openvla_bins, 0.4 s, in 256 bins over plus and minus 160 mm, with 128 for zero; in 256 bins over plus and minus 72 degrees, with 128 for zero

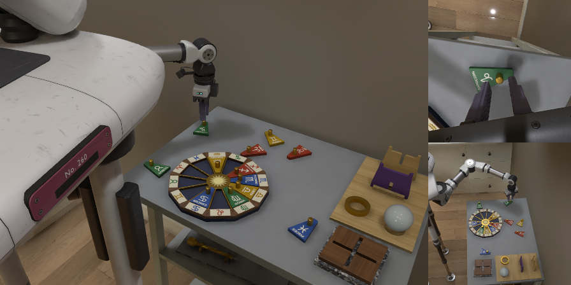R -33 -95 1338, -1 83 56, 22 -55 81, 27. Base. Camera 1609, 1 -82 -57

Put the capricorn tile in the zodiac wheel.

129 136 134 128 128 128 64 128 128 128
